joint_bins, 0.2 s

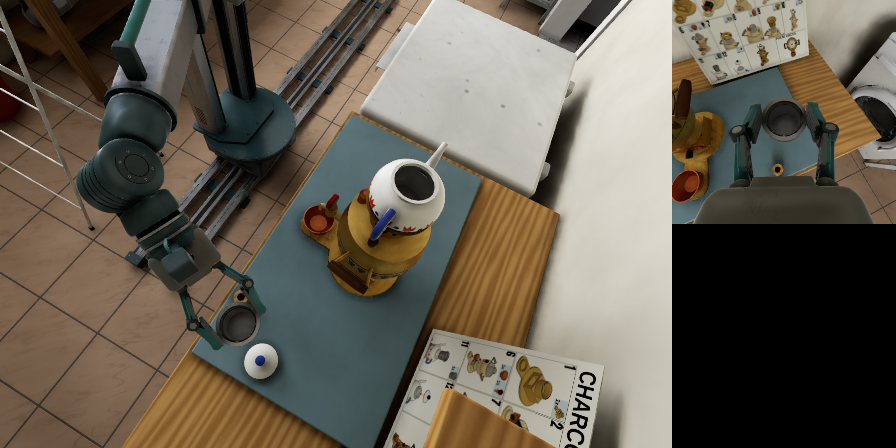R joints 61 94 199 200 43 -52 126, 644 -819 231, 79 -30 -54, -36 -93 0, 57. Torso joints 658. Camera 746 -832 718, -10 39 -91, 88 47 11

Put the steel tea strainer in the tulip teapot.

122 137 124 124 120 124 140 117 128
